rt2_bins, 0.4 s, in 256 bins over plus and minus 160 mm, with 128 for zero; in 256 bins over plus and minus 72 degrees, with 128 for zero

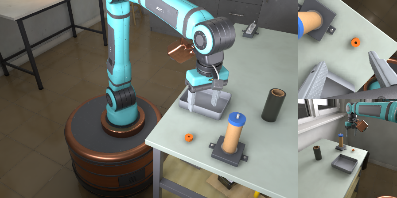R 556 -365 172, 0 0 -100, -76 -65 0, 68. Camera 643 -1002 686, -30 72 -62, 93 38 -1

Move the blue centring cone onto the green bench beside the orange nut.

0 188 126 138 128 128 129 84
